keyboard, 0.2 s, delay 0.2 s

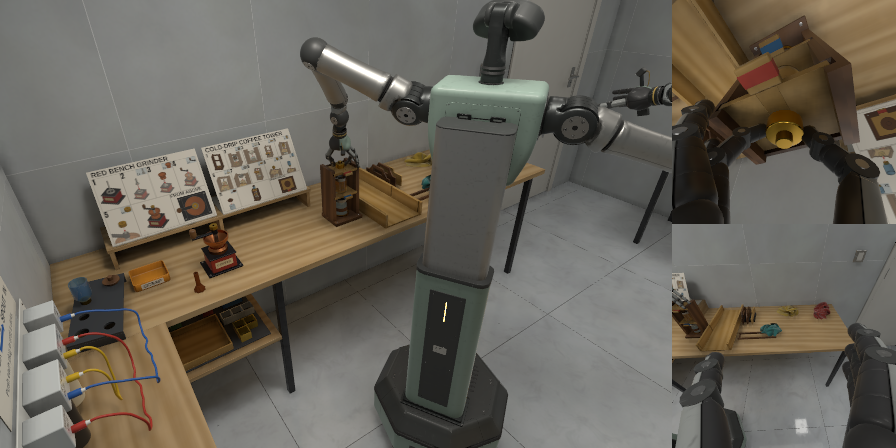R 948 429 1480, -48 34 81, 85 -6 53, 126, tips 0 -75 145, 23 74 147, 0 74 147, -23 74 147. L -4 723 1699, -1 96 26, -100 1 -7, 33, tips 0 27 144, 23 -78 145, 0 -24 145, -23 -79 144. Base. Camera 997, -2 52 85, 100 3 0

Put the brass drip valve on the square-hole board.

L> f1 x15
